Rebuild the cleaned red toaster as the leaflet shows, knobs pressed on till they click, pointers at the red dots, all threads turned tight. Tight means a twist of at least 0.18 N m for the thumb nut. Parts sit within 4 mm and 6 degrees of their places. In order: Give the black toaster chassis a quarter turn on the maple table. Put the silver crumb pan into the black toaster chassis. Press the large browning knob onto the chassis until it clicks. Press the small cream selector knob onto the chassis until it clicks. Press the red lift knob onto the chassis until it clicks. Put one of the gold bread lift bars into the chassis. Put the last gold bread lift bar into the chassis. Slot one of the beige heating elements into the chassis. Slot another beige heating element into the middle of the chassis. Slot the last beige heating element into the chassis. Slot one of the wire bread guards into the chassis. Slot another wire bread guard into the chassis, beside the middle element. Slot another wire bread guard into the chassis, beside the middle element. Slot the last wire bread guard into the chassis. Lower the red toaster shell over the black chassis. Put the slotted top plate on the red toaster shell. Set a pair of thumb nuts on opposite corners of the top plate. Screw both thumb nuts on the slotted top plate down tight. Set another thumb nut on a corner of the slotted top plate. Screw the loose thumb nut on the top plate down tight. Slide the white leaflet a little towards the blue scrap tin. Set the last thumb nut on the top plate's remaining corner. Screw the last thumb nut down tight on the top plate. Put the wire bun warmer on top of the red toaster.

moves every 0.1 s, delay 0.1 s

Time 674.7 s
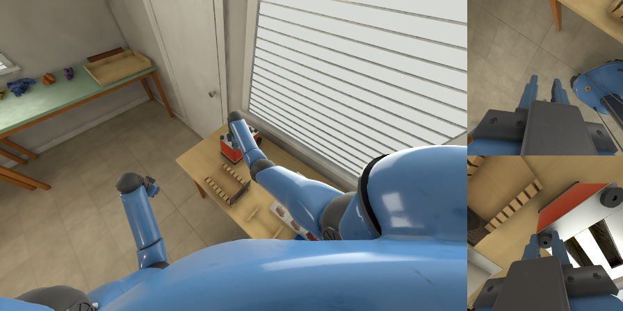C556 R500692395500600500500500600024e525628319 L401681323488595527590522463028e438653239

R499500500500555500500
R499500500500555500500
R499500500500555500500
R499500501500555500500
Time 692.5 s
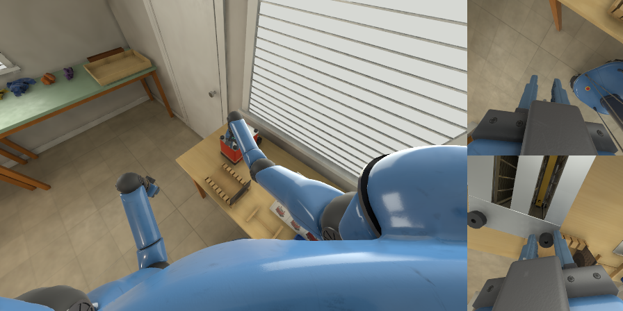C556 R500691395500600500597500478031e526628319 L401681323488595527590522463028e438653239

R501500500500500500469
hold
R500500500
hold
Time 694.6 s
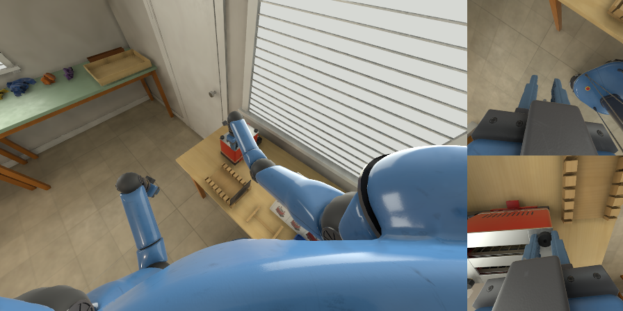C556 R500692395500600500437500422023e526628319 L401681323488596527590522463028e438653239

R501499499500501500513
hold
hold
hold
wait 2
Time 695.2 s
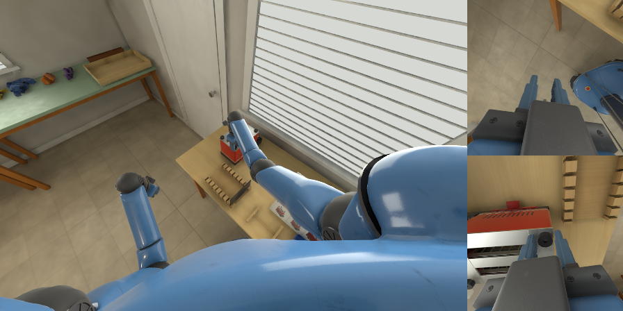C556 R500691395500600500437500422036e526628319 L401681323488595527590522463028e438653239

R500499500
R499491500
R499483500
R500483500
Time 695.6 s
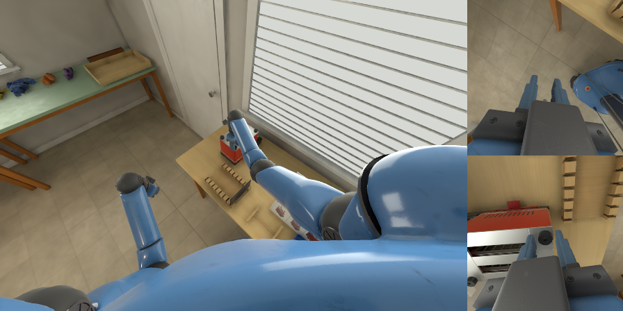C556 R500688395500600500437500423036e526628319 L401681323488596527590522463028e438653239

R501487499
R500492499
hold
hold
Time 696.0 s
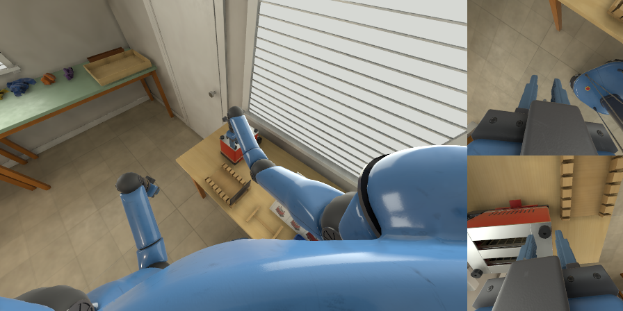C556 R500684395500600500437500423036e526628319 L401681323488595527590522463028e438653239

R500500501
hold
B500500499
B498498490
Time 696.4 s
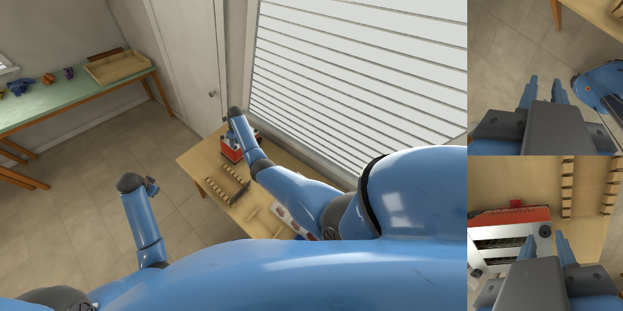C556 R500684395500600500437500423036e526628319 L401681323488596527590522463028e438653239

B493495473
B488492457
B486489446
B485488442
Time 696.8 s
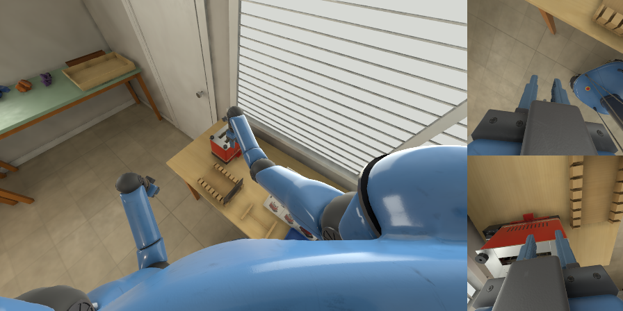C556 R500684395500600500437500423036e527628319 L401682323488596527590521463028e439653239

B485489445
B488492454
B493495470
hold
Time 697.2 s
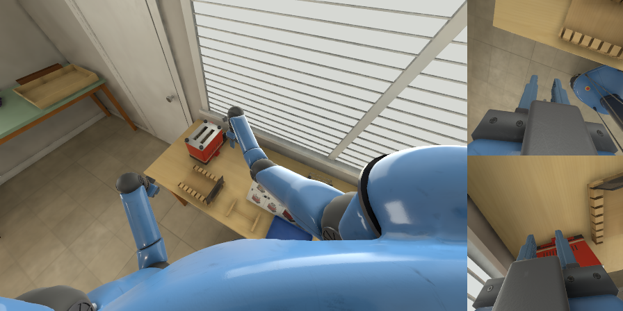C556 R499684395499600500437499423036e524628320 L400681323487595527590522463028e436653239

hold
hold
hold
hold
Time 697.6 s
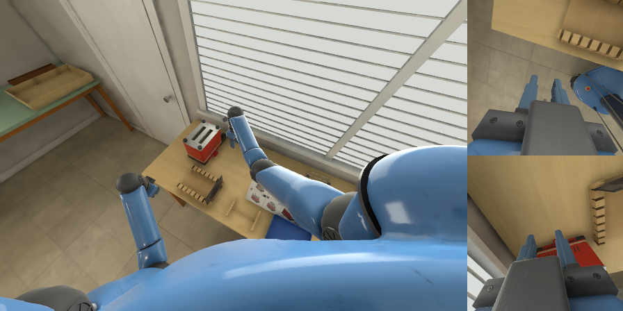C556 R500684395500600500437500423036e527628319 L401682323488596527590522463028e439653238

hold
hold
hold
hold
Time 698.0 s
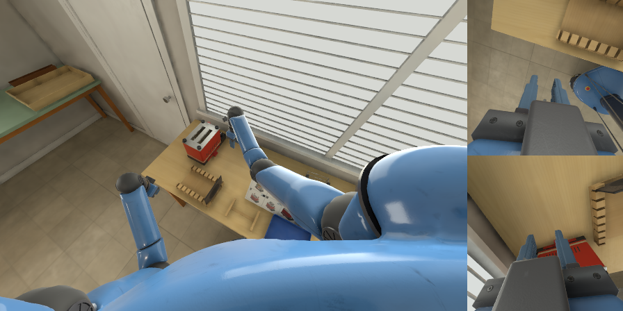C556 R500684395500600500437500423036e525628320 L401681323488595527590522463028e438653239

R499500500
R503500499500500500535
R516500495
R530501491500499500500
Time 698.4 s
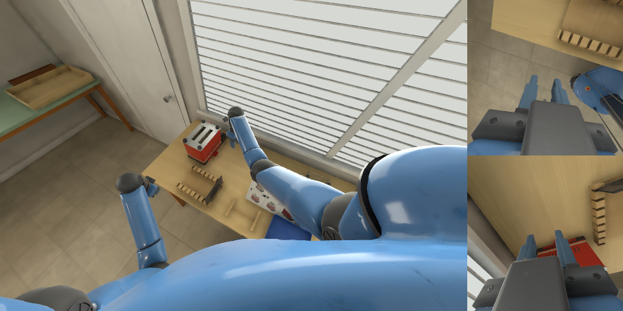C556 R503684394500600500437500422040e528630318 L401681323488596527590522463028e439653239

R541504488500498500500
R548506486500498500500
R551508485500498500500
R550510485500497500500
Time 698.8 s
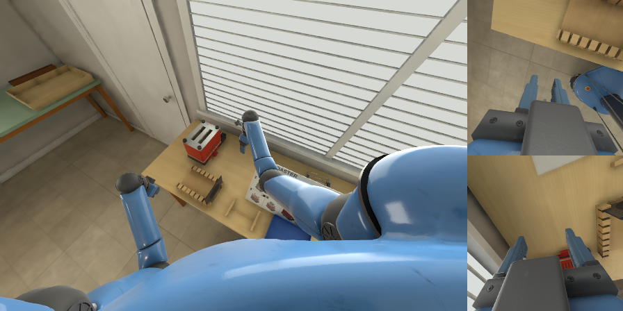C556 R526687387499600500440500420071e537638310 L401681323488595527590522463028e438653239

R550511485500497499500
R550512486500497499500
R550513486499497500500
R550513486499497500500
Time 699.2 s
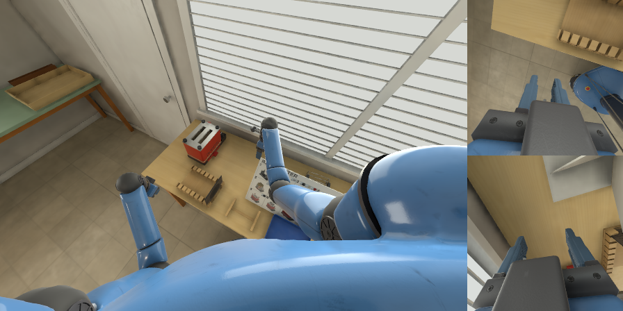C556 R548693381499600500444499417071e546643302 L401681323488595527590522463028e438653239

R549514486500497499500
R549515485500497499500
R549514485500497500500
R549514485500498500500
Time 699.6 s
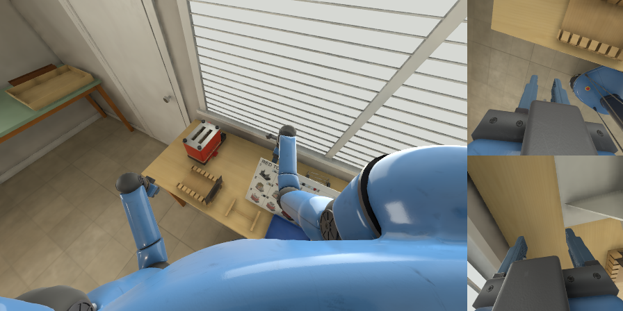C556 R567698375499600500447499415071e553645297 L401681323488595527590522463028e438653239

R549514485500498499500
R550514485500497499500
R549514485500497499500
R549513484500497499500
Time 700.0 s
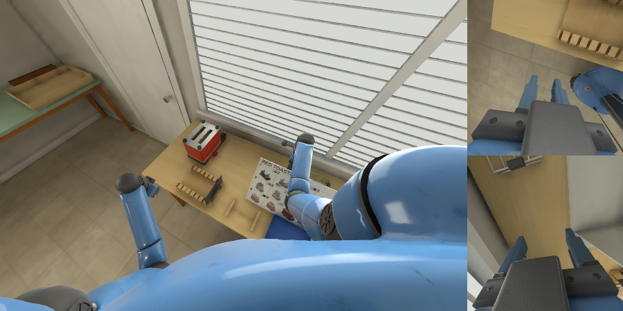C556 R589705368500600500451500413071e560646294 L401681323488595527590522463028e438653239

R549513484500497500500
R549513484501498500500
R549513484500498499500
R547513483500498499500
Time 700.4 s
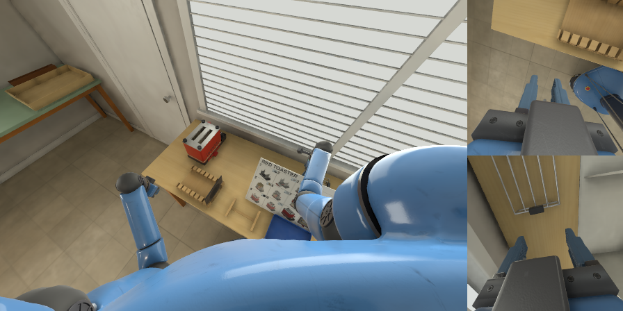C556 R614712360500600500455500411071e568644294 L401681323488595527590522463028e438653239

R544512485
R538511487500499499500
R527507490
R517504493
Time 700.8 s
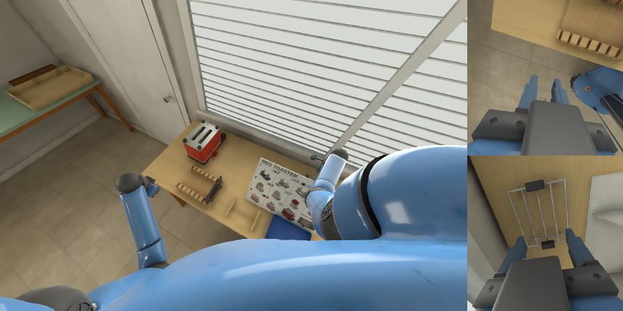C556 R628716355500600500456500410071e577640296 L401681323488595527590522463028e438653239

R508502497
R502499499500500500500
hold
hold
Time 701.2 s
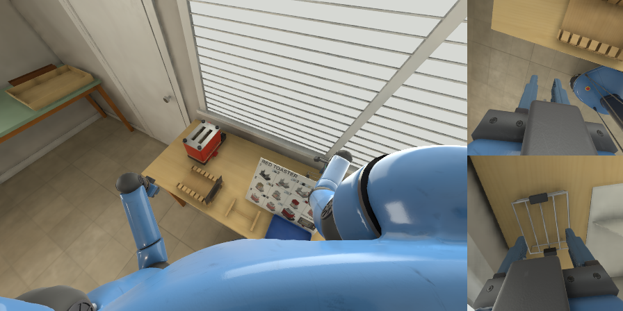C556 R630716354500600500456500410071e578640296 L401681323488595527590522463028e438653239

hold
hold
R500500500
hold
R500500500
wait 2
R501509499
R501519499500499500500
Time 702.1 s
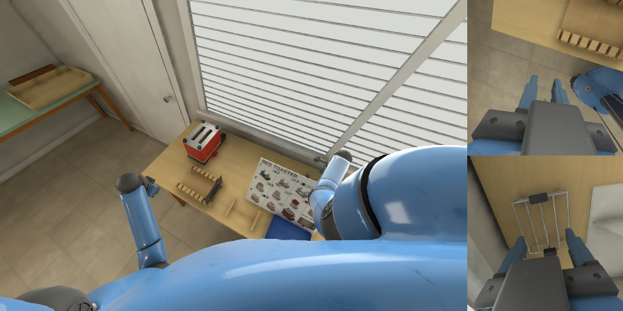C556 R630720354500600500456500410071e579639296 L401681323488595527590522463028e438653239

R500522499
R500521500
R501517500
R500511500
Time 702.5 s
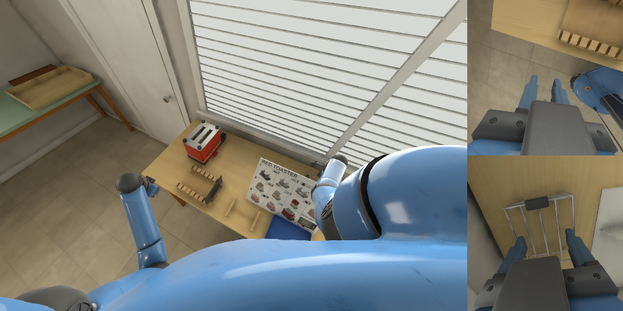C556 R630728354500600500457500410071e582636299 L401681323488595527590522463028e438653239

R500505500
hold
hold
R500500500500500500495
R500500500
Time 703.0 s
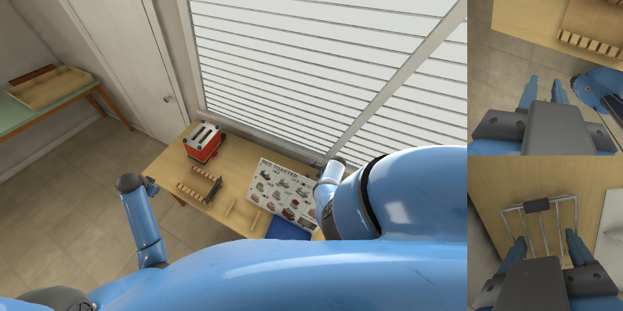C556 R630729354500600500457500410071e582635300 L401681323488595527590522463028e438653239

hold
R500499500500500500495
hold
R500500500500500500495
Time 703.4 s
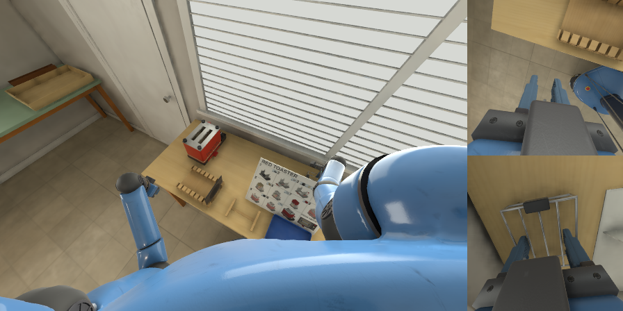C556 R630729354500600500457500410062e582636300 L401681323488595527590522463028e438653239

hold
R500499500500500500495
hold
R500500500500500500495
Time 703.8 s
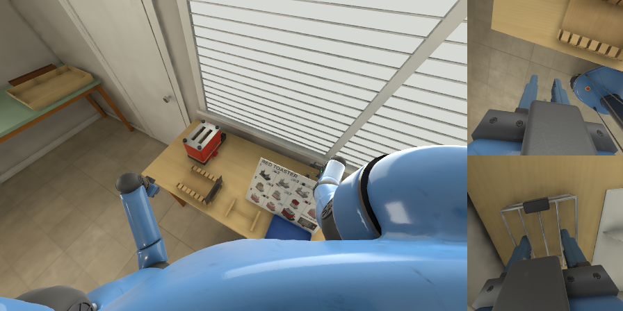C556 R630729354500600500457500410055e582635300 L401681323488595527590522463028e438653239

hold
hold
R500490500
R498479500
R491469503501498500500
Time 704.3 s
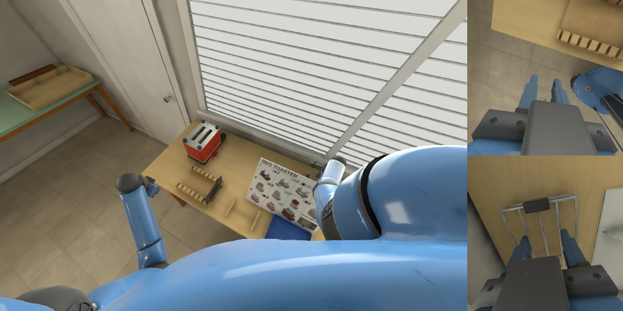C556 R630726354500600500457500410055e580638298 L401681323488595527590522463028e438653239

R481463506501494500500
R469470511500490499500
R460483516500486499500
R459494517499485500500
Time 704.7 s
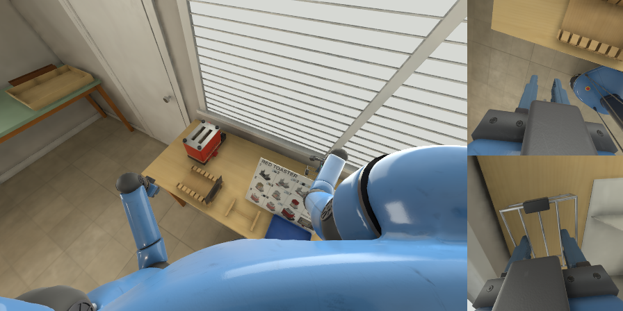C556 R618712359501600501470502404055e571643294 L401681323488595527590522463028e438653239

R464500516499487501500
R474502511500491501500
R484501506500494501500
R492500503
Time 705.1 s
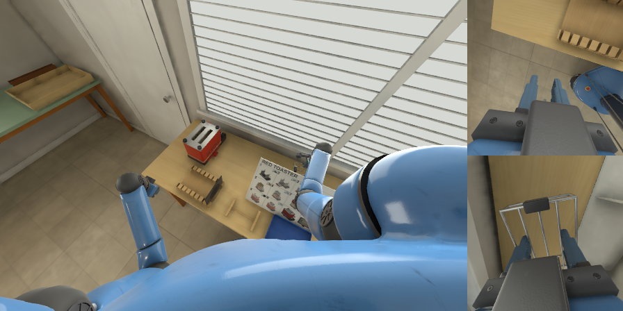C556 R606713364501600500484500401055e566644294 L401681323488596527590522463028e438653239

hold
hold
hold
hold
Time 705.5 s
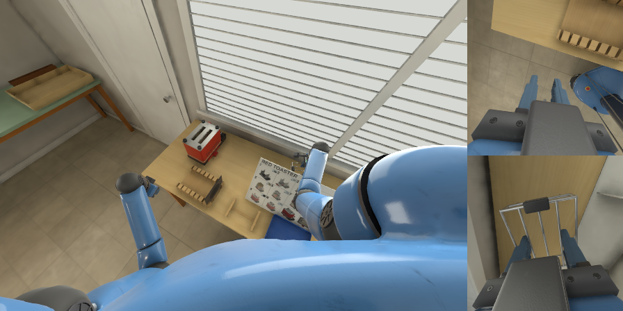C556 R605713364500600500486500401055e566644295 L401681323488595527590522463028e438653239

B504503505
B511508513
B518514522
B523519529
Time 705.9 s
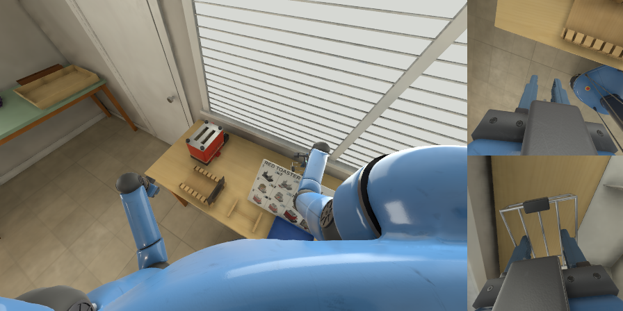C555 R604713365499600501486501401055e566644294 L400681324487595527590523463028e438653240

B528523535
B531525539
B531526540
B530525539
